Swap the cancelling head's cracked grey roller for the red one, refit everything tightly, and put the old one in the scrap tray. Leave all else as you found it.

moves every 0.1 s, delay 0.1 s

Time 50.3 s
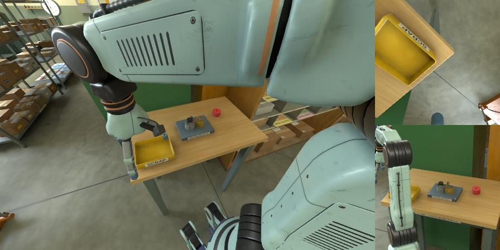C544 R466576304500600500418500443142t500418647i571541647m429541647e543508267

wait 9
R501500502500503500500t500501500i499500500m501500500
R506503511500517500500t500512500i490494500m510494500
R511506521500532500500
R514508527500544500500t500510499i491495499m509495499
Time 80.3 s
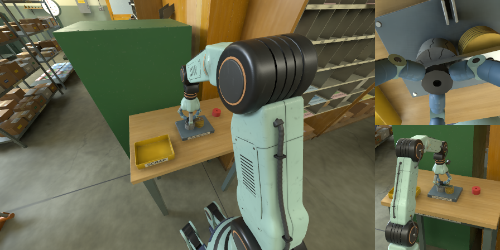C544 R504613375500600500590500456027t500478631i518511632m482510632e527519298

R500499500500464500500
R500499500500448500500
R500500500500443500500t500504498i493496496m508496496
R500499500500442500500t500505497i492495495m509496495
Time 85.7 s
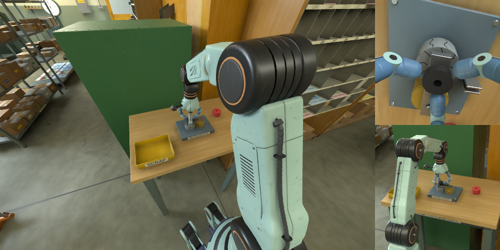C544 R504612375500600500520500598037t500473633i523513633m477513633e527519298

R500500500500557500500
R500500500500557500500
R500500500500558500500
R500500500500558500500
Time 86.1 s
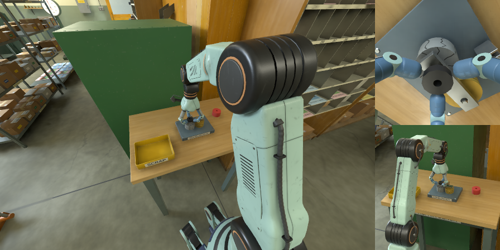C544 R504612375500600500582500558037t500473633i523513633m477513633e527519298

R500500500500558500500
R500500500500557500500
R500500500500545500500
R500500500500522500500
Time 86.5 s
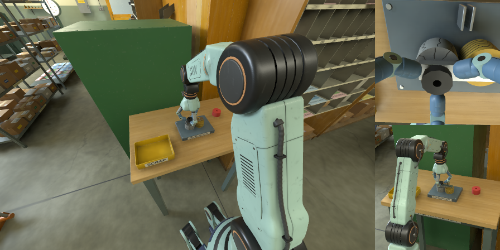C544 R504612375500600500594500467037t500473633i523513633m477513633e527519298

hold
hold
Rt500505500i496498500m504497500
hold
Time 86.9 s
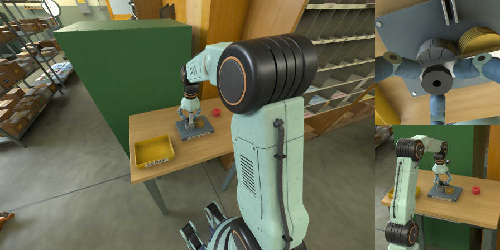C544 R504612375500600500590500457037t500473633i523513633m477513633e527519298

Rt500505500i496498500m504497500
Rt500499500i496498500m505498500
Rt500498500i496497500m501500500
Rt500501498i496498497m504498497
Rt500506497i493496495m508496495
Rt500507496i491495493m510495493
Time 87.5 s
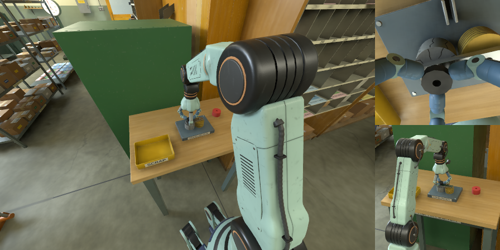C544 R504612375500600500590500457029t500476632i519510633m481511633e527519298

R500499500500496500500t500504498i493496496m508496496
R500499500500476500500m508496496
R500499500500455500500t500504498
R500499500500445500500i492496495m509496495
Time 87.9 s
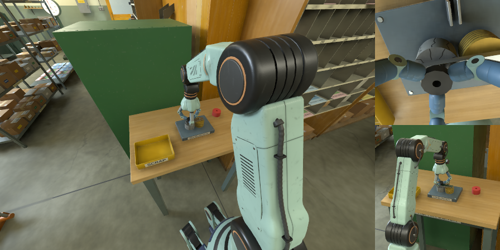C544 R504612375500600500598500480027t500478632i518510632m482510632e527519298

R500499500500442500500t500505497i491495494m510495494
R500499500500442500500t500506497i490494494
R500499499500442500500
R500499499501442500500m510495494
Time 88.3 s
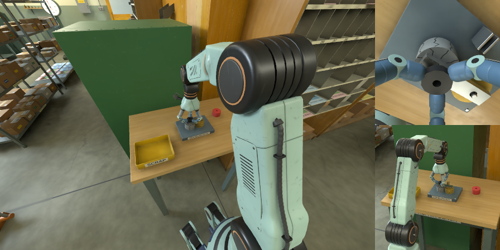C544 R504612375500600499585500552026t500478632i518510632m482510632e527519298

R500499499500442500500
R500499499500443500500
R500499499500442500500
R500499499500442500500
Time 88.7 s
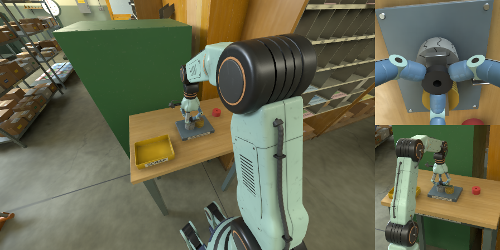C544 R504612375500600500515500599026t500478632i518510632m482510632e527519298

R500499499500443500500
R500499499500442500500
R500499499500442500500
R500499499500442500500
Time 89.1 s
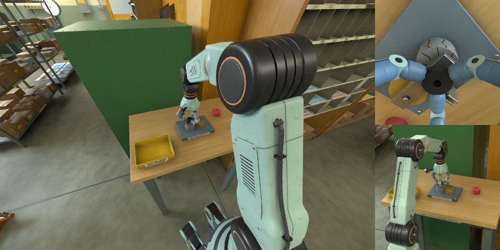C544 R504612375500600500435500576026t500478632i518510632m482510632e527519298

R501499499500442500500
R501499499500442500500
R501499500500442500500
R501498500500442500500
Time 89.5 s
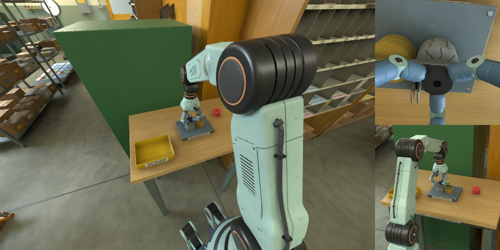C544 R504612375500600500400500499026t500478632i518510632m482510632e527519298

R500499500500443500500
R500499500500443500500
R500499500500443500500
R500498500500442500500
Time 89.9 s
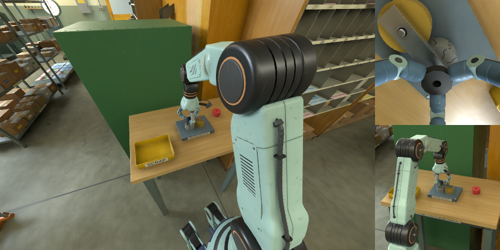C544 R504612375500600499436500424026t500478632i518510632m482510632e527519298

R500498500500446501500
R500499500500466501500i490496494m510495494
hold
hold
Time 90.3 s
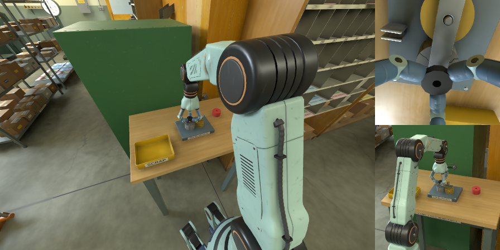C544 R504611375500600499502499400026t500478632i518510632m482510632e527519298

hold
R501494498500503500500
R502489495500506500500
R505491485501511500500
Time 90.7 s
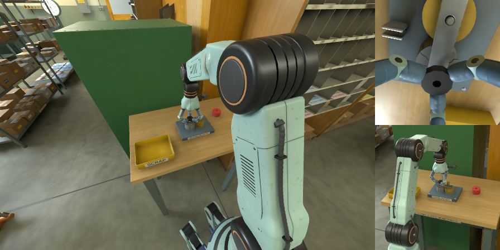C544 R504610375500600499502499400026t500478632i518510632m482511632e528519297

R509499474500517500500
R513508463500526500500
R515518457500534500500
R514526457500536499500
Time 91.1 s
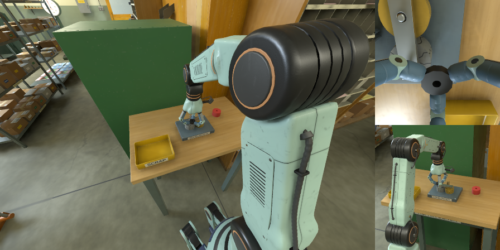C544 R507610364500600500476500403026t500478632i518510632m482511632e530514288

R513531461500535499500
R509532472500530500500
R506530484499522500500
R503523493499513500500
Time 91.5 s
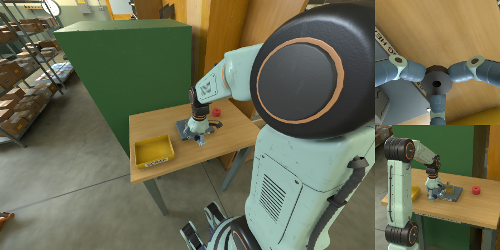C544 R513622348500600501432501427026t500478632i518510632m482511632e533511279

R501515498500506500500
R500507500
R500502500
hold
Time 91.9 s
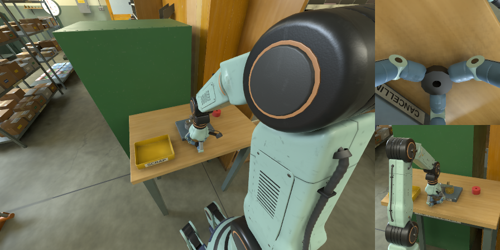C544 R514630346500600501423501436026t500478632i518510632m482511632e532512282

hold
Rt500505497i493497496m508496495
Rt500502499i497499499m503499499
Rt500499500i501500500m499500500
Rt500497500i502501500m497501500
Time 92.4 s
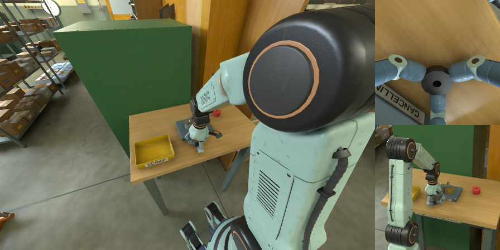C544 R514630346500600501423501436027t500478632i518511632m482511632e532512282

Rt500495500i504502500m496502500
Rt500493501i506504500m493504500
Rt500495501m495503500
Rt500498500
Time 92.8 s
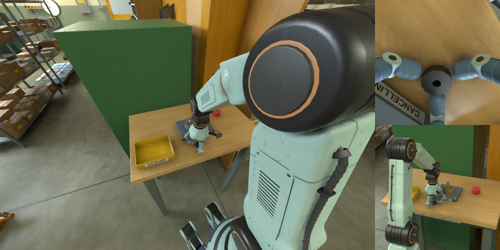C544 R514630346500600501423501436038t500472632i523513632m477514632e532512282

R500498500500501500500
R499489502500506500500
R499479505499513501500
R499473512499526501500
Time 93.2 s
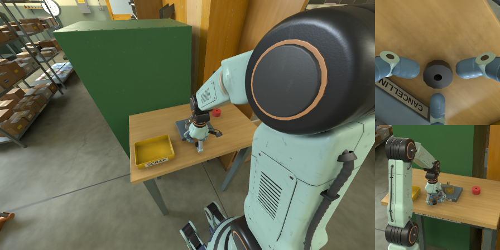C544 R513626347500600501419501441042t500471632i525515632m475515632e532511281

R498473521499539502500t500500501
R497476527499545502500
R497480528499545502500
R497483528500546502500
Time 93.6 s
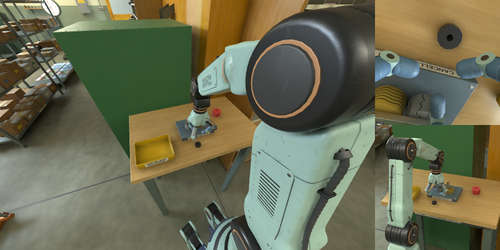C544 R512614358497600500400497503042t500471633i525515632m475515632e532512283

R497485527501546503500
R497486528501545503500
R496488530501545502500
R496495530502544501500
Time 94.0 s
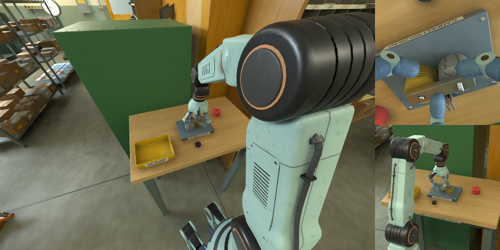C544 R511608370495600504425494566042t500471633i525515632m475515632e531514289

R497503529502540501500
R498513519502531501500
R499522510502522501500
R499521503501512501500
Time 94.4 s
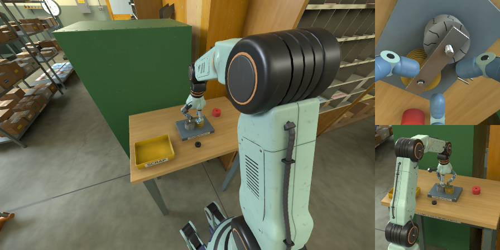C544 R510613379497600508464491593042t500471633i525515632m475515632e530518296

R499515500
R500508499
hold
hold
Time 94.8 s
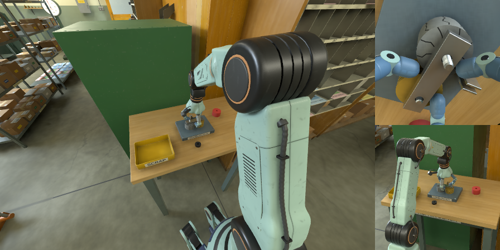C544 R510617379497600509468491594042t500471633i525515632m475515632e529519298

Rt500506500i496497501m504498501
hold
hold
Rt500503499i496497500m504497500
Rt500498499i499500500m500499500
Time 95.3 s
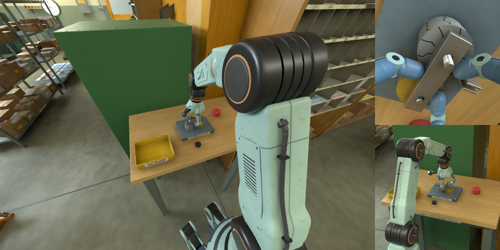C544 R510617379497600509467491594035t500476633i522513633m478513633e529518298

Rt500501498i497498498m503498498
Rt500503498i494497497m506496497
Rt500504498i494496497m507496497
Rt500503499i497498499m503498499
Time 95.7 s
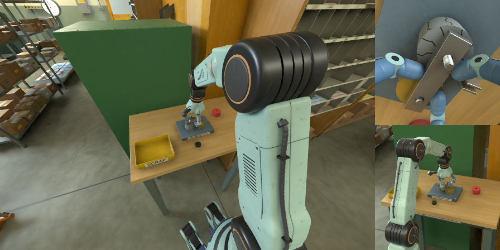C544 R510617379497600509467491594031t500476632i520512632m480512632e529518298

Rt500503499
Rt500504499i499498500m501498500
hold
Ri498497499m502497499
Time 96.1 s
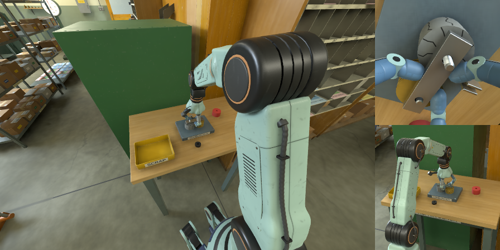C544 R510617379497600508467491594027t500476632i517511631m482511631e529518298

R500498500
R500492500
R500487500
R500485500
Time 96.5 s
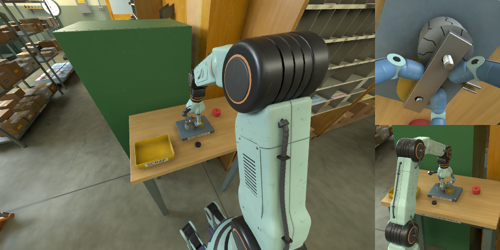C544 R510616379497600508467491594027t500476633i517511632m483511631e529518297

R504484501500491500500
R510482503500476500500t500505497i498496498m502496498
R516486504500465500500t500505498i496497498m504497498
R519494505500461499500
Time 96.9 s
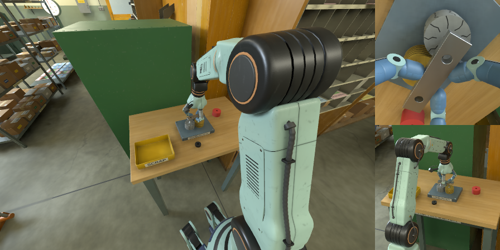C544 R512609380495600508452491587027t500476633i517511631m483511631e531517295

R521501506500461499500
R521505505500461500500t500505497
R521507505500461500500
R519509505500461499500
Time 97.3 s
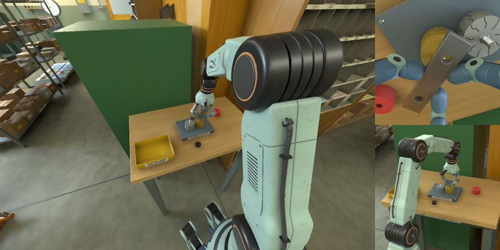C544 R521609382491600503409491540024t500477633i515511631m485511631e534519299

R517512505500461499500
R516517504500460500500
R512522503500467500500
R506526501500478500500
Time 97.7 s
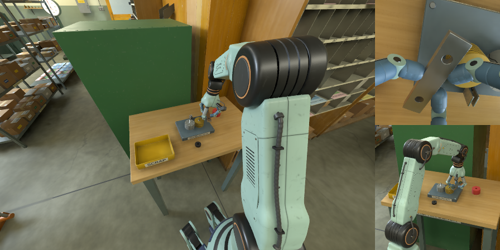C544 R528614384491600499401491489024t500477632i515511631m485511631e535521304

R501525500501488500500
R500519500
R500510500
hold
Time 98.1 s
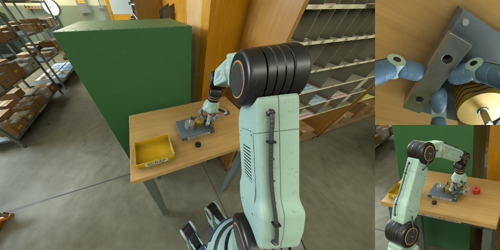C544 R529624384491600497406491468024t500477632i515511631m485511631e535524308

R500500499
hold
hold
Rt500502499i499498499m501498499
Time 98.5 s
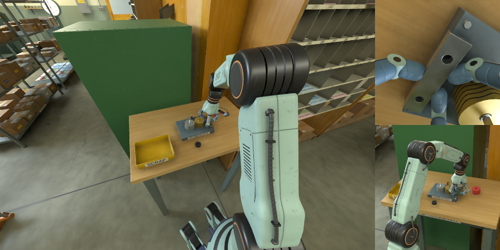C544 R529625384491600497406491468024t500477632i515511631m485511631e535524309

R500498500t500499500i499500500m501500500
R500495500t500498500i502501500m498501500
R500490500500499500500t500496499i504502500m496502500
R498481500500495499500t500491501i512506501m489506501
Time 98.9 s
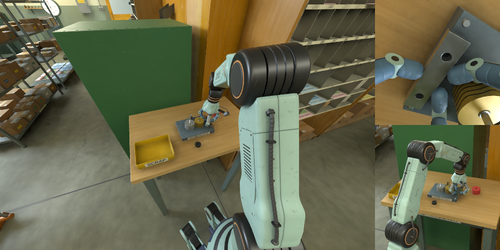C544 R529623384491600497406491468027t500475633i516511631m484511631e535524308

R494473498500490499500t500489506i516508509m484508509
R482470494501482498500t500490508i514507509m486507509
R469473490501475497500m491504507
R457481486502470497500
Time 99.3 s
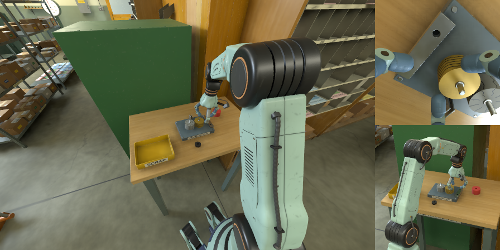C544 R522611382495600497417494445059t500462640i532519640m468519640e532520302

R453492483502468497500
R460503485502473498500
R470512490502480499500
R483520495501488499500
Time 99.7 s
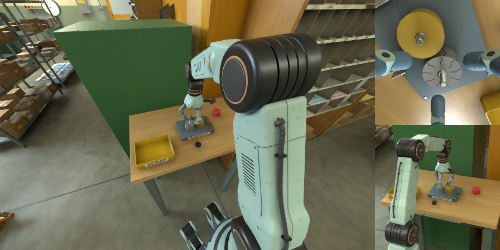C544 R506610376500600499443499418061t500462641i533520640m467520640e529519299

R494525498500494500500
R499521500
R500513500
R500506500501500500500
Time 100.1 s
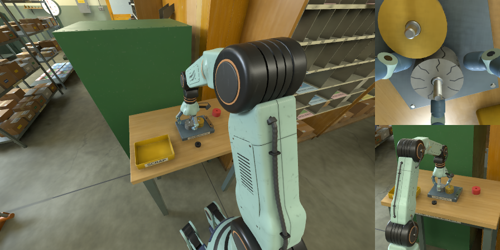C544 R504619375500600499450499414061t500462641i533520640m467520640e526521300

hold
hold
hold
Rt500504496i496497494m504497494
Rt500505494
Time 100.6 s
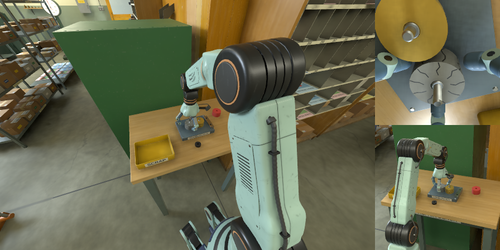C544 R504620375500600500450500414059t500463640i532519639m468519639e526521301

Ri496497494m504497494
Ri496497497m504498497
Ri496497498m504498498
Rt500501501i499499499m501499499
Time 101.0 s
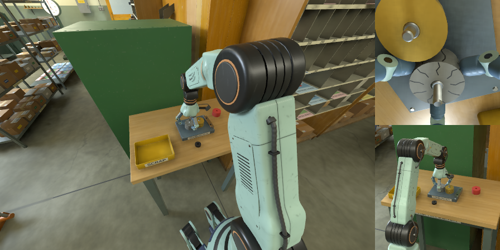C544 R504620375500600500450500414050t500466635i528516634m472517634e526521301

Rt500502503i495498498m505497498
Rt500505502i491496497m508495497
R500495500t500506500i490495496m509494496
R500486500
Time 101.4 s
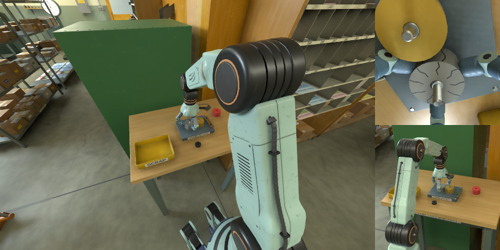C544 R504620375500600500450500414048t500467638i527516633m473516634e526521301

R500474500
R500462500t500506498m509496497
R499461499i492495497
R496468496
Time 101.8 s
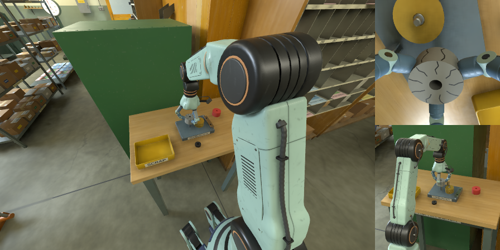C544 R503607375500600500450500414047t500467638i527515633m472515634e527519297

R486480488499501500500
R472492477
R461502468500502500500
R456509463500503500500
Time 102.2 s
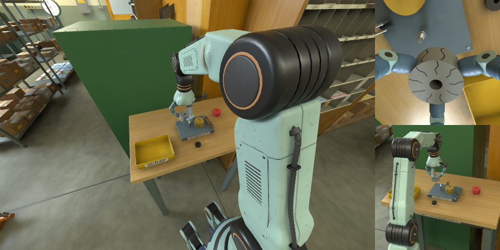C544 R495601368500600500449500414047t500467638i527515634m473515634e527516292

R454514461500503500500
R454516461500503501500t500507497i492496497m508496497
R454516461
R456515463499502501500
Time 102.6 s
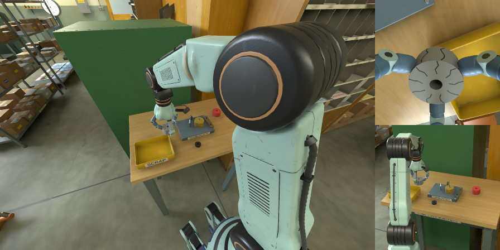C544 R475607351500600501445501417047t500467638i527515634m473515634e524515286

R462514468499502501500
R472511476499502501500
R483506486
R493503494
